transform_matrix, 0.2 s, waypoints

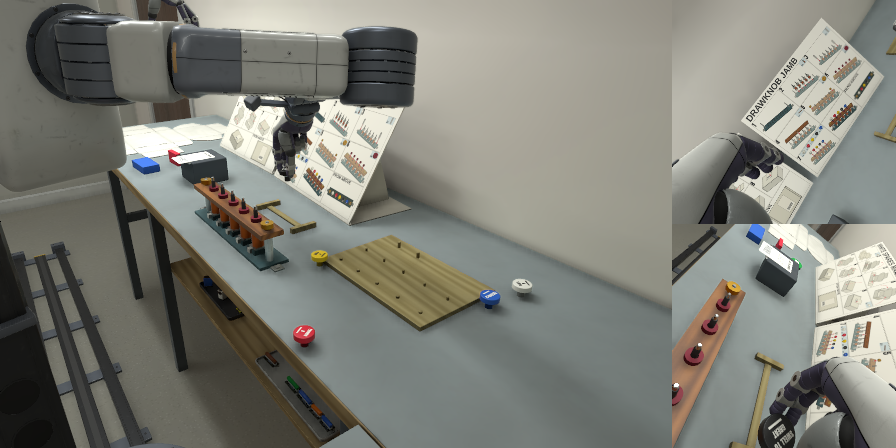R 480 -89 172, 0 0 -100, 42 91 0, 27, tips 16 26 124, 25 68 125, 6 68 125, -10 43 56, -22 42 51. L 511 377 432, 0 0 -100, -77 64 0, 96, tips 15 12 123, 21 -106 124, 4 -106 125, -13 -107 122, -28 -104 102. Base. Camera -201 -862 509, 67 61 -42, 68 -74 -1
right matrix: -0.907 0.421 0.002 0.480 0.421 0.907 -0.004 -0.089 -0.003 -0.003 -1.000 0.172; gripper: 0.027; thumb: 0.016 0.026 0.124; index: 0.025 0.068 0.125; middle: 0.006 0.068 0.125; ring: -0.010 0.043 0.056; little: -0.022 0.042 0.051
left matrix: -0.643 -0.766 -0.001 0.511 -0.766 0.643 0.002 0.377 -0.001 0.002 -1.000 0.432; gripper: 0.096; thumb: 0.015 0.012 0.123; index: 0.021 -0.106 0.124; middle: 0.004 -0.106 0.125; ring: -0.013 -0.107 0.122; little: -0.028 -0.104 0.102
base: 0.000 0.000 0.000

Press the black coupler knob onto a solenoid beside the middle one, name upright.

right matrix: -0.970 0.243 -0.001 0.461 0.243 0.970 0.001 -0.077 0.001 0.000 -1.000 0.171; gripper: 0.012; thumb: 0.019 0.058 0.111; index: 0.022 0.049 0.119; middle: 0.005 0.050 0.118; ring: -0.010 0.044 0.056; little: -0.021 0.041 0.052
